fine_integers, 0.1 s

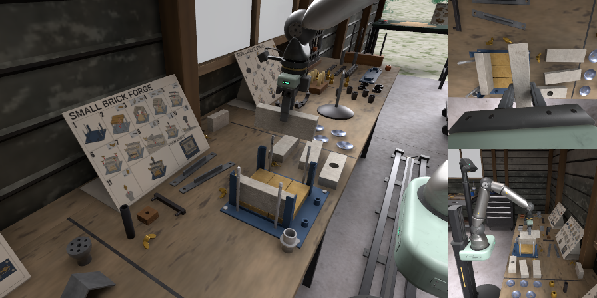R 475 12 236, 4 0 -100, 8 -100 1, 32. Base. Camera 242 708 556, 45 -72 -52, -85 -53 0
47468,1236,23640,31347,1253,576,3161,0,0,0

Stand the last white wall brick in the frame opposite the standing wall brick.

45831,3035,22693,31345,-219,564,0,-3,-1,0
